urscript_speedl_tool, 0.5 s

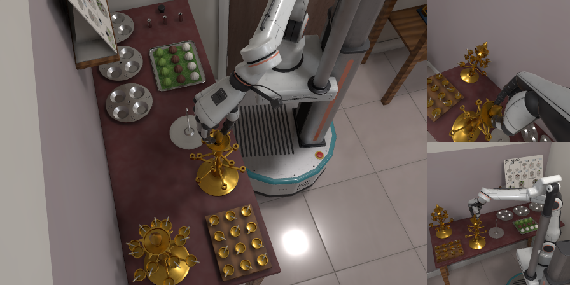R 9 1048 586, 0 100 -1, -89 0 -46, 12, tips 16 41 176, 26 86 178, 10 63 99, -14 59 87, -31 57 79. Base. Camera 1358, 0 88 47, 100 0 0

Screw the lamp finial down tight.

speedl(in_tool([0.000, 0.000, 0.000, 0.00, 0.00, 0.00]), a=5)
rq_move(218)
set_thumb([-0.010, -0.026, 0.004])
set_index([0.004, 0.026, 0.005])
set_middle([0.000, 0.000, 0.000])
set_ring([0.000, 0.000, 0.000])
set_little([0.000, 0.000, 0.000])
set_base([0.000, 0.000, 0.000])
